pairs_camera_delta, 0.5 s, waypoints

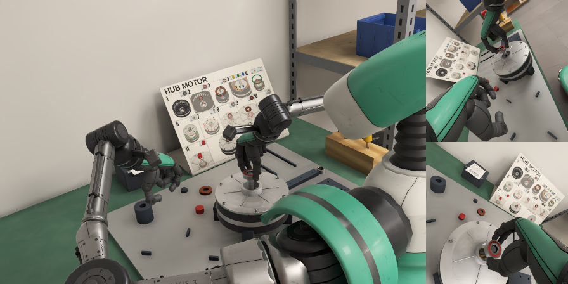R 95 74 1085, 9 88 46, -39 -39 83, 34, tips 15 22 124, 24 71 125, 6 71 125, -10 43 56, -22 42 51. L -107 124 973, 10 88 46, -62 42 -67, 16, tips 17 -25 106, 17 -69 108, 6 -44 74, -10 -40 66, -21 -39 60. Base. Camera 742, -9 -88 -46

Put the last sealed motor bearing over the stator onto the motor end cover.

R: position x=+1 y=+11 z=+6 rotation rx=+0.3 ry=+0.2 rz=+0.0 grip=-15 thumb thumb_x=+1 thumb_y=+12 thumb_z=-2 index index_x=-1 index_y=-6 index_z=-1 middle middle_x=+0 middle_y=-6 middle_z=-2 ring ring_x=+0 ring_y=-1 ring_z=+0 little little_x=+0 little_y=+0 little_z=+0 | L: position x=+0 y=+0 z=+0 rotation rx=-0.5 ry=+0.5 rz=-0.2 grip=+1 thumb thumb_x=+0 thumb_y=+0 thumb_z=+0 index index_x=+1 index_y=+0 index_z=+0 middle middle_x=+0 middle_y=+0 middle_z=+0 ring ring_x=+0 ring_y=+1 ring_z=-1 little little_x=+0 little_y=+0 little_z=+0 | base forward=+0 left=+0 turn_left=+0.0
